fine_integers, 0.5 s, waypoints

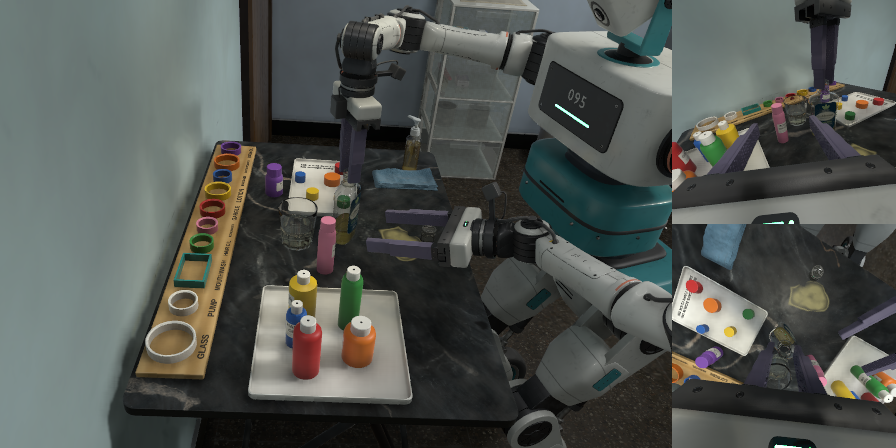R 506 -151 160, 0 0 -100, -7 100 0, 35. L 487 6 121, 75 -62 -25, -64 -77 0, 93. Base. Camera 848 784 710, -27 -78 -56, -96 28 7
50564,-15052,15962,1144,-31373,0,3546,48687,555,12109,20683,-7472,16126,9291,0,0,0

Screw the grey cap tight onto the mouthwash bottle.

47351,-14113,18213,8374,-30278,0,4446,48702,599,12127,20682,-7471,16134,9291,-24,0,4
